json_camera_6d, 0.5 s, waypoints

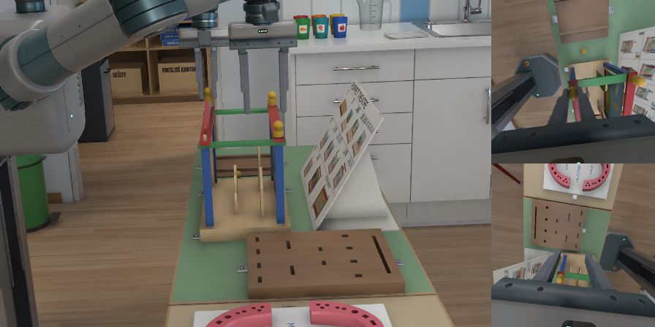R 39 -113 1474, 4 95 31, -100 5 0, 60. L -95 -175 1887, 4 98 18, 100 -4 1, 21. Base. Camera 660, -4 -95 -31
{"right": {"position": [0.039, -0.113, 1.474], "rotation": [0.014, 0.312, -0.950, -0.999, 0.046, 0.000], "gripper": 0.060}, "left": {"position": [-0.095, -0.175, 1.887], "rotation": [-0.012, -0.177, 0.984, 0.999, -0.042, 0.005], "gripper": 0.021}, "base": [0.000, 0.000, 0.000]}

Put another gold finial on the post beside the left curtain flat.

{"right": {"position": [0.039, -0.112, 1.473], "rotation": [0.003, 0.316, -0.949, -0.999, 0.039, 0.010], "gripper": 0.060}, "left": {"position": [-0.094, -0.164, 1.892], "rotation": [-0.012, -0.178, 0.984, 0.999, -0.043, 0.004], "gripper": 0.000}, "base": [0.000, 0.000, 0.000]}
